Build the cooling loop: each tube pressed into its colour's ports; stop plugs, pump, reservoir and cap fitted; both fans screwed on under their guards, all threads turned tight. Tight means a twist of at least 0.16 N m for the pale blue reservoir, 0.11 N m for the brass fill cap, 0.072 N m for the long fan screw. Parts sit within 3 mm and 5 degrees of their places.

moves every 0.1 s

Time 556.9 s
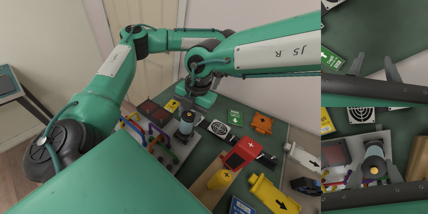C546 R525583316499600500571501429049e589493256 L569594380500600499485501599043e477536369

R501499500500553499500
R502499499500554499500
R502499499499554499500
R502499499499554499500
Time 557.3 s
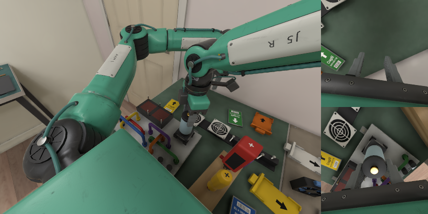C546 R525583316499600500499500400049e578484251 L569594380500600499485501599043e477536369

R502499499499554499500
R502499499499552499500
R502499498499544499500
R502499498500534499500
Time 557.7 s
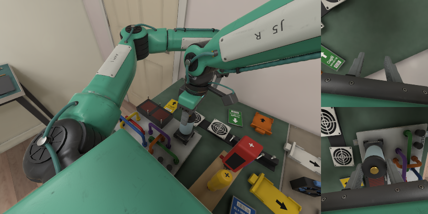C546 R526583316499600500435500424049e565477248 L570594380500600499485501599043e477536369

R502499498500519499500
R501499498500507499500
hold
hold
R500499498500500500500
